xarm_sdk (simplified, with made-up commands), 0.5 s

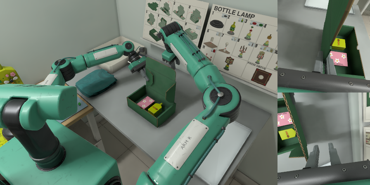R 728 -45 280, 33 -1 -94, 92 -21 33, 24. L 712 111 141, -16 -76 -62, -98 22 -1, 6. Base. Camera -18 -377 837, 58 45 -67, 57 -82 -5
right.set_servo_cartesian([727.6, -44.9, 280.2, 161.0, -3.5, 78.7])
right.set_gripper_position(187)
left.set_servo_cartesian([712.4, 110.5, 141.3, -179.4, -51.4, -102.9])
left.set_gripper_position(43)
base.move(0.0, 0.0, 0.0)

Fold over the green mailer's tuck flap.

right.set_servo_cartesian([731.5, -7.4, 277.7, 159.6, -0.5, 78.0])
left.set_servo_cartesian([712.8, 111.5, 140.2, -179.5, -51.3, -102.7])
left.set_gripper_position(0)
